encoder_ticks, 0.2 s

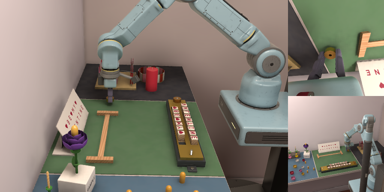R joints 0 48 11 88 -26 53 -1, 636 72 31, 0 0 -100, -6 100 0, 28. Torso joints 466. Camera 559 1169 540, -4 -91 -41, -100 2 4
2047,2590,2179,3049,1750,2651,2038,28,466

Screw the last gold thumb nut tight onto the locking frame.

2047,2548,2192,3051,1739,2699,1994,18,466
